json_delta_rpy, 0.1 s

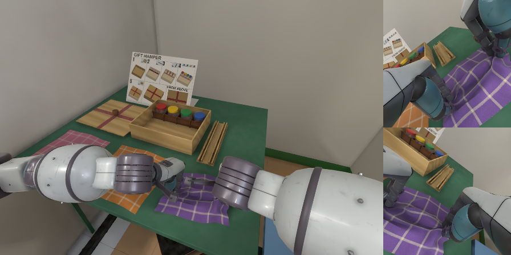R 669 -197 854, 0 0 -100, 100 -2 0, 0, tips 19 43 154, 27 62 154, 6 62 155. L 666 -31 822, 7 -1 -100, -99 14 -7, 3, tips 21 -36 153, 30 -57 153, 6 -62 154. Base. Camera 312 -190 1376, 77 22 -60, 29 -96 1

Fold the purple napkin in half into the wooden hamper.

{"left": {"grip": 0.00, "thumb": {"thumb_x": 0.6, "thumb_y": -4.5, "thumb_z": -1.9}, "index": {"index_x": 0.0, "index_y": 2.7, "index_z": -1.2}, "middle": {"middle_x": 0.5, "middle_y": 2.2, "middle_z": -0.6}}}
